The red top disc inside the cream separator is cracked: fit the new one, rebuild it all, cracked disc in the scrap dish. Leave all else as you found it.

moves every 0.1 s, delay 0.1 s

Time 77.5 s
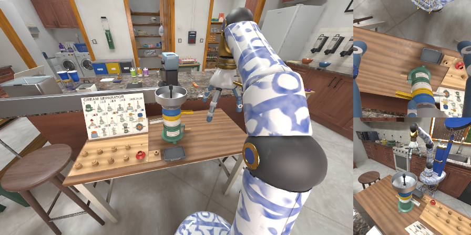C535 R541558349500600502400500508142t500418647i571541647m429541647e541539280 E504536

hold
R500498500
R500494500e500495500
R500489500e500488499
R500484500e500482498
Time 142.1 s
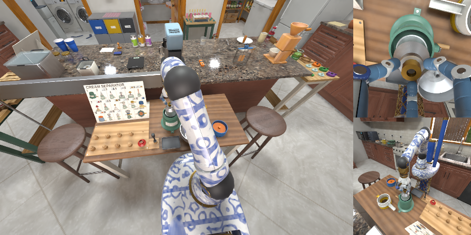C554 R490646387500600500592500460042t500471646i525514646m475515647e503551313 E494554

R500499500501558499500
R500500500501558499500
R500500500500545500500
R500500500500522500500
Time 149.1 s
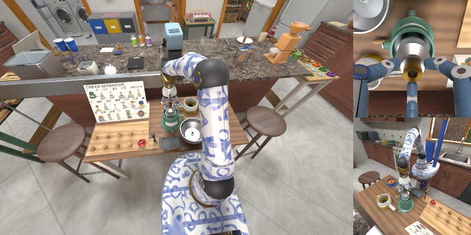C554 R490645387500600500419499558042t500471646i525515646m475515646e523549320 E494554

R500500500500558499500
R500500500500558499500
R500499499500558500500
R500499500500558500500
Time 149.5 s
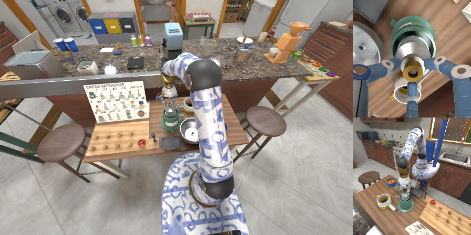C554 R490645387500600500481500598042t500471646i525515646m475515646e519549319 E494554

R501500500500558499500
R500500500500558499500
R500500500501558499500
R500500500501559499500
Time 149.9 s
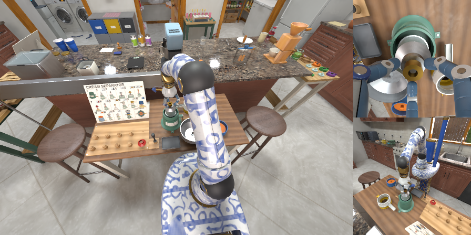C554 R490645387500600500571500571042t500471646i525515646m475515646e512549316 E494554

R500500500500559499500
R500499500500558500500
R500499500501558499500
R500500500501558499500
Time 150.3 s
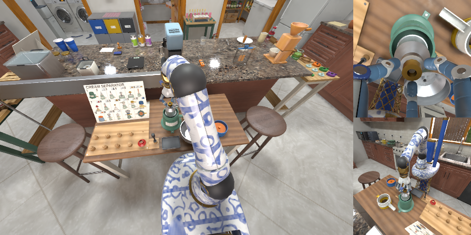C554 R490645387500600500600500491042t500471646i525515646m475515646e507550315 E494554

R500500500501558499500
R500500500500558499500
R500500499500558500500
R500500500501554500500
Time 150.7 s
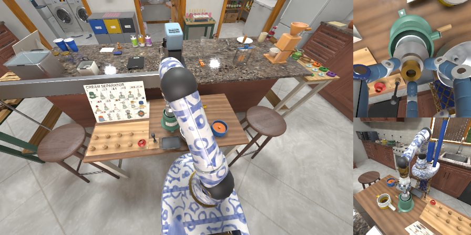C554 R490645387500600500566500425042t500471646i525515646m475515646e502551313 E494554

R500500500501534499500
hold
R500500500500502500500
hold
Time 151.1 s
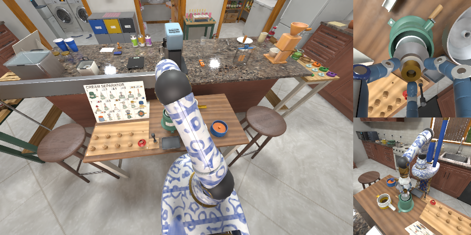C554 R490645387500600500530500405042t500471646i525515646m475515646e499552312 E494554

Rt500502500i498499500m502499500
Rt500508500i493496500m507496500
Rt500512500i490494500m510494500
Rt500511500i490494500m509494500
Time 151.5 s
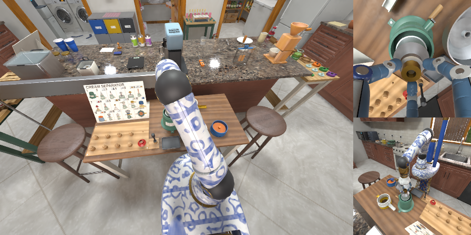C554 R490645387500600500530501405034t500475647i522513647m478513646e499552312 E494554

Rt500503498i496498498m503498498
Rt500508495i490494494m510494494
Rt500514492i483490489m517490489
Rt500510495i489494494m511493494
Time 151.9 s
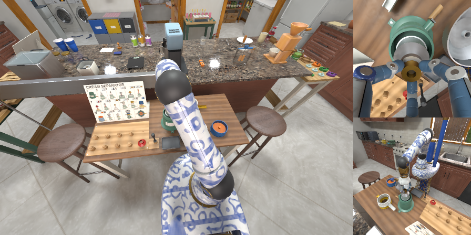C554 R490645387500600500530500405026t500478646i518510646m482511646e499552312 E494554

R500498500500496500500
R500498500499477500500
R501499499499457500500
R501499499500447501500t500510496i489493494m512494494
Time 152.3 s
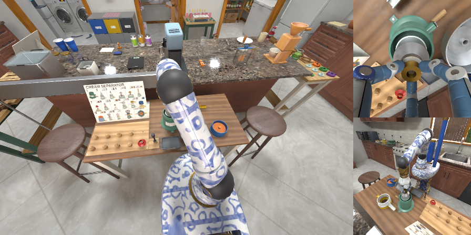C554 R490645387500600500559500419026t500478646i517510646m481510646e501552313 E494554

R500498499500445501500t500512495i488492493m514493493
R500498499500445501500t500514494i486491492m516492491
R500499499499445501500i485491491m517491491
R500499499499445500500
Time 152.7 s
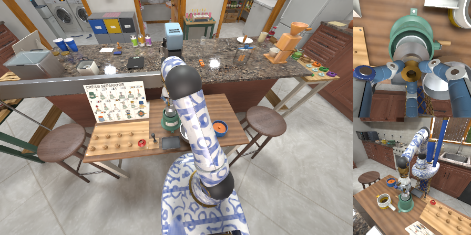C554 R490645387500600500599500488025t500478646i517510645m482510645e507550314 E494554

R500498499500444500500i485490491m516491491
R500498498500445501500
R501498498499445501500
R501498498499445501500
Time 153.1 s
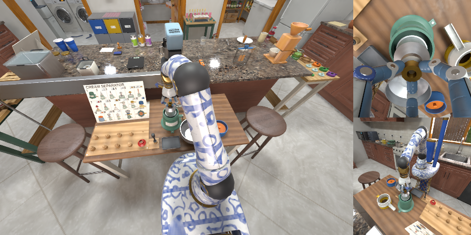C554 R490645387500600500576500565025t500479646i518510645m483510645e512549316 E494554

R501498498499445500500
R501498498500445500500
R501499498500445501500
R501498498499445501500
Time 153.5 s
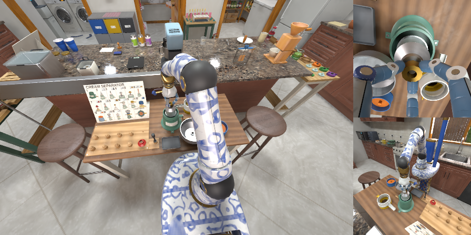C554 R490645387500600501515499599025t500479646i518510645m483511645e515549317 E494554

R501498499499444500500
R501499499500445500500
R501498498500445501500
R501498499499445500500
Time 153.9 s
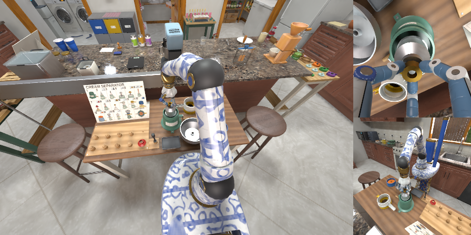C554 R490645387500600501430499571025t500479646i518511645m482511645e522549319 E494554

R501498499499445500500m516489491
R501498499500445500500
R502498499500445501500
R501498499500445501500
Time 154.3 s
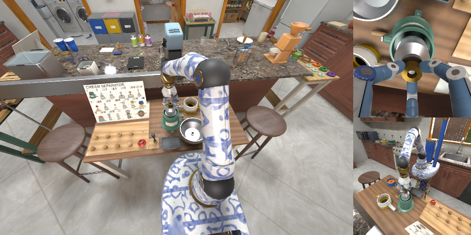C554 R490645387500600500400500497025t500479646i517511645m482511645e527550322 E494554

R501498499500445500500
R501498499500445500500
R501498499500445500500
R501498499500445501500
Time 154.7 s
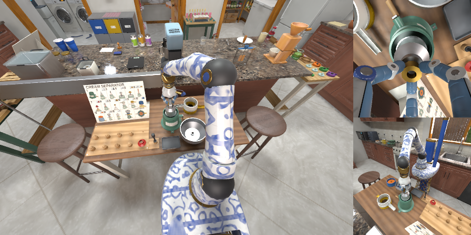C554 R490645386500600500434500425025t500479646i517511645m481510645e532552324 E494554

R501497499500445501500
R501497500500445500500
R500496500500445500500
R500496499500445501500i487489492
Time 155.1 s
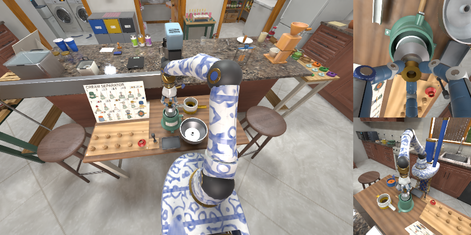C554 R490645387500600500499500400025t500479646i517510645m481510645e536553326 E494554

R500496499500448501500
R501495499500467500500
R500496499500488500500
R500496499
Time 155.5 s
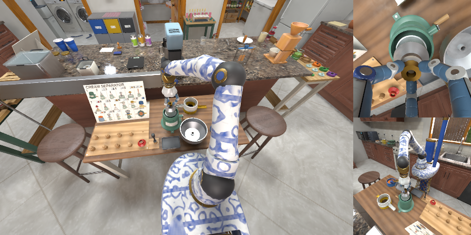C554 R491645386500600500556500417025t500478646i517510645m481510645e540556328 E494554

hold
Rt500511495i489492494m513493493
R500497499t500504498i496497498m505498498
R500498499t500499500i501500500m499500500
R500499499500503500500t500499500i501501500m499500500
R500499500500509500500t500498500i501501500m498501500
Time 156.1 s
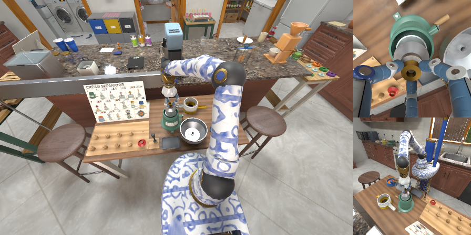C554 R490645387500600500554500416029t500476646i519510646m480510646e540556328 E494554

R501500500500528500500t500498500i501501500m498501500
R501500499500547500500t500495500i504503500m495503500
R500500499500557499500t500496500i505503500m495503500
R500500500500558499500
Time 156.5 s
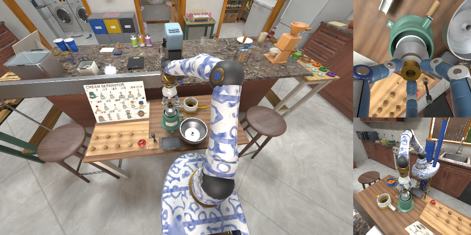C554 R490645386500600500498500400037t500472646i522513646m476513646e536553326 E494554

R500500500500558500500
R500500500500558500500i502501500
R500499500500558499500
R500500500499559499500
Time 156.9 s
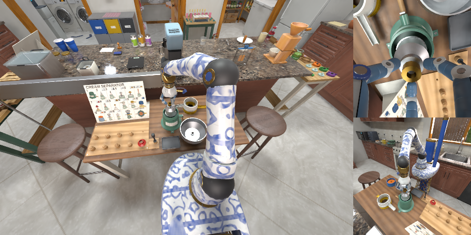C554 R490645387500600501422500437042t500471646i525514646m474514646e530551323 E494554

R500500500499559500500
R500499500500558500500
R500499500500558499500
R500500500500558499500
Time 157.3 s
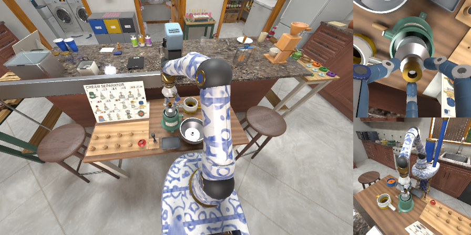C554 R490645387500600500402500519042t500471646i526514646m474514646e525550321 E494554

R500500500500558499500
R501500500500558499500
R500499500500558499500
R500500500500558499500
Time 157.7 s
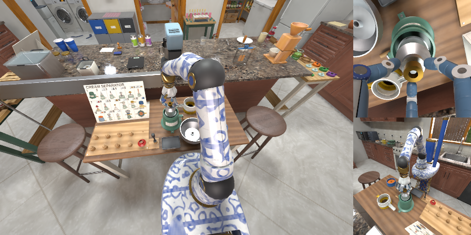C554 R490645387500600500451500587042t500471646i526514646m474514646e519549319 E494554

R500500500501558500500
R500500500501558500500
R500499499500558499500
R500500500500558499500
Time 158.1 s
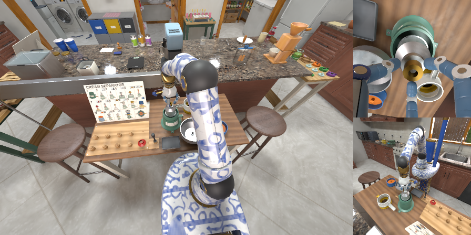C554 R490645387500600500535500594042t500471646i526514646m474514646e514549317 E494554

R500500500500558500500
R500500500500559500500
R500500500500558499500
R500499500501558499500
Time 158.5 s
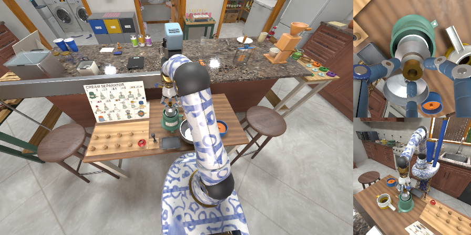C554 R490645387500600499594501534042t500471646i526514646m474514646e509550315 E494554

R500499500501558499500
R500500500501558499500
R500500500500558499500
R500500500500558500500
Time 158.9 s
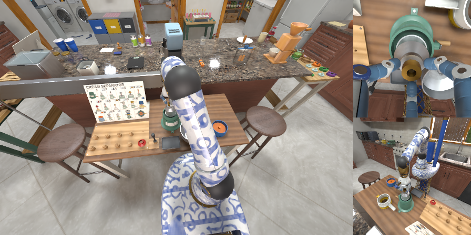C554 R490645387500600500587500450042t500471646i526514646m474514646e503551313 E494554

R500499500501559500500
R500500500501554499500
R500500499500534499500
hold
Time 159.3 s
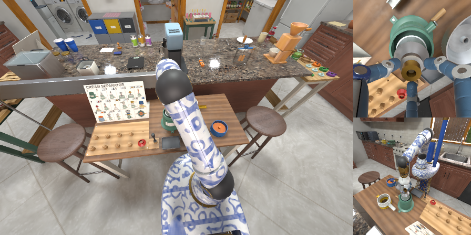C554 R490645387500600500535500406042t500471646i526514646m474514646e499552312 E494554

R501500500500502500500
hold
Rt500502500i499500500m502500500
R500499500t500508500i494497500m506497500
Rt500511501i491495501m509495501
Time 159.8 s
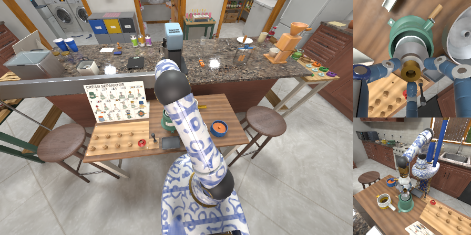C554 R490645387500600500530500405041t500472646i525514646m475514646e498552312 E494554

Rt500510500i491495500m509495500
Rt500501499i500500499m500500499
Rt500506496i495497496m507496496
Rt500512493i488493492m514492491
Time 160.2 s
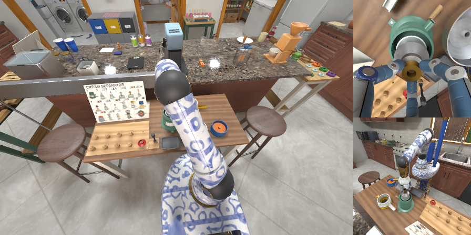C554 R490645387500600500530500405029t500477647i519511646m480512647e498552312 E494554

Rt500511495i490494495m511493494
R500499499500496500500t500511495i489494495m512493494
R500499499500477500500t500513494i488493494m514492493
R501499499499457500500t500514493i486492492m516491491
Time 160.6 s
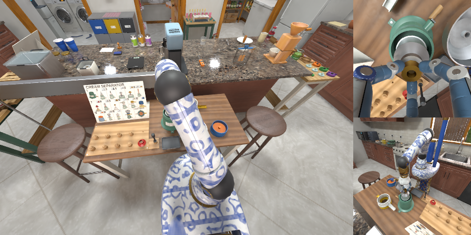C554 R490645387500600500536500407026t500478646i518510645m481511645e499552312 E494554

R501499499499447500500
R501499499500444501500m515491492
R501499499500444501500i486492493
R500499499499444500500
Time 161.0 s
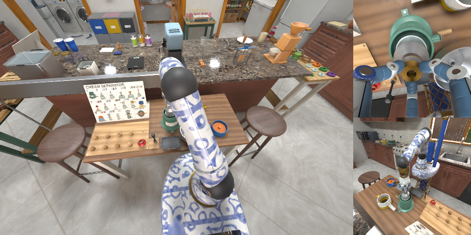C554 R490645387500600501591501458026t500478646i518510644m482510645e505550313 E494554

R500499499499444500500
R501499499500444501500
R501499499500444501500
R501499498499444500500
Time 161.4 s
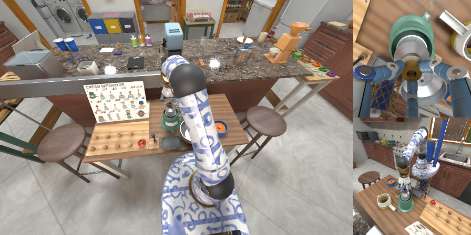C554 R490645387500600501592500538026t500479645i518510644m482511645e510549315 E494554

R501499498499444500500
R501499498499444501500i485491492m513489492
R501499498499444501500
R501499499499444500500
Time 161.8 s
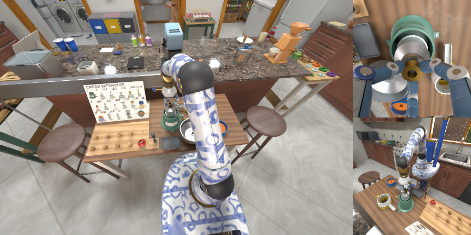C554 R490645387500600500535500594026t500479645i518510645m482511645e515549317 E494554

R501499498500444500500
R501499498500444501500
R502499499499444501500
R502499499499445500500
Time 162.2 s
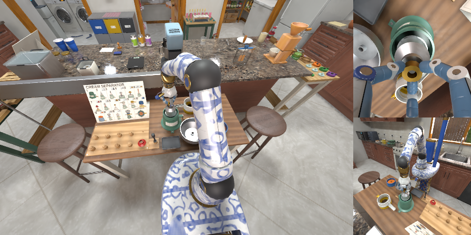C554 R490645387499600501455499589026t500479645i518511644m482511645e520549319 E494554

R501499499500444500500
R501499499500444500500
R502499499500444500500
R502499499500445500500
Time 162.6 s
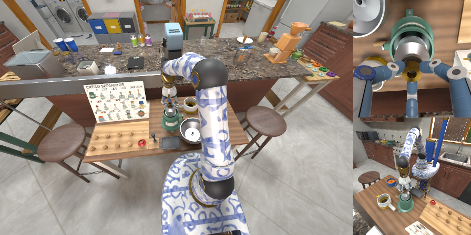C554 R490645387500600500404500528026t500479645i517511644m481511645e525550321 E494554

R501498499500445500500
R501498499500444500500
R501499500500444500500t500513494i487489492m516490491
R501498500500444500500
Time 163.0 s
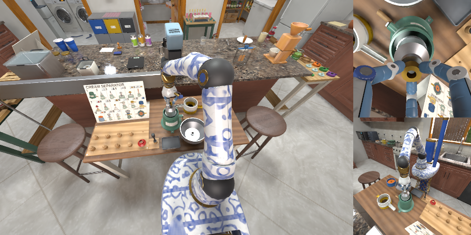C554 R490645386500600500414500449026t500479645i517511644m481510645e530551323 E494554

R501498500500445501500
R501498499500445501500
R501497499500445500500
R501497500500445500500
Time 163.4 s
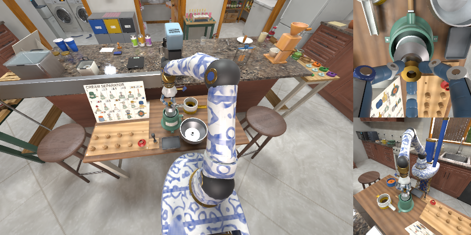C554 R490644386500600500479500402025t500479645i517510644m481510645e535553325 E494554

R500498500500445501500
R500498500500449501500
R500499499500468500500
R500500500500488500500
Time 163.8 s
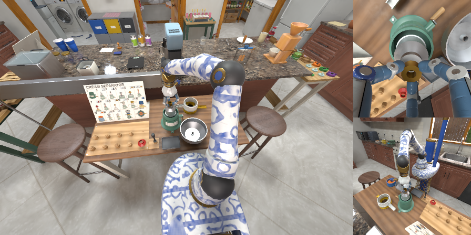C554 R490644386500600500552500414025t500478646i518509644m482510644e539555328 E494554

Ri486491492m514490493
hold
R500499500
R500495500
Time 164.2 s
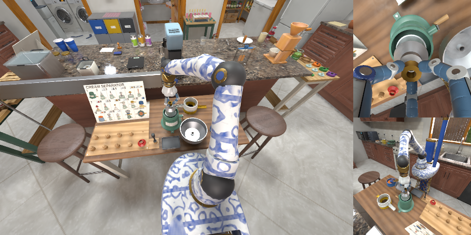C554 R490644386500600500556500417025t500478646i518509644m482510645e540555328 E494554

R501489500
R504484500500503500500
R508483501500507500500
R520488503500512500500
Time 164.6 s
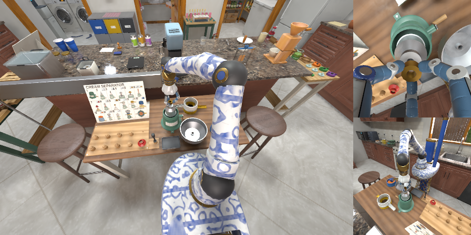C554 R491640387500600500554500416025t500478646i518509644m482510645e540554326 E494554

R533496504500516500500
R543506505500518500500
R548514506500518500500
R549521506500517500500
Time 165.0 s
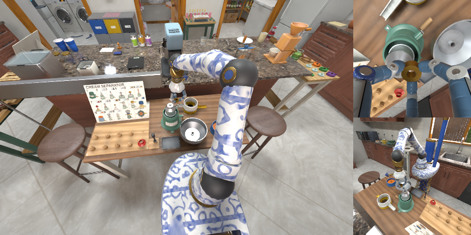C554 R506639389500600500531500405025t500478646i518509644m482510645e547551322 E494554

R548525506500517500500
R547528506500517499500
R546530505500516499500
R544532505500515500500
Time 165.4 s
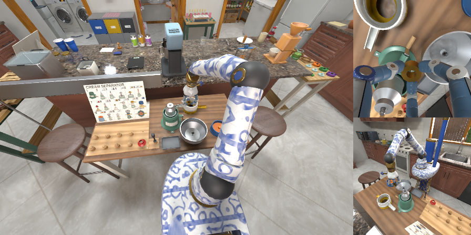C554 R527650391500600500507500400025t500478646i518509644m482510645e555554323 E494554

R542534505500515500500
R539537505500514499500
R536540504500514499500
R533543504501514500500
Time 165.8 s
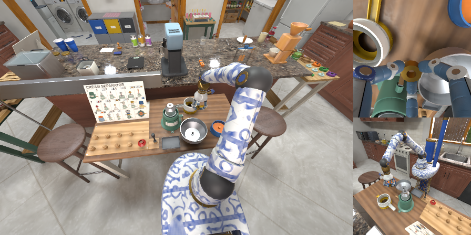C554 R545666393500600499485499401025t500478646i518509644m482510645e561562328 E494554

R529545503501513500500
R521545502500511499500
R513543501500509499500
R506534501501505500500
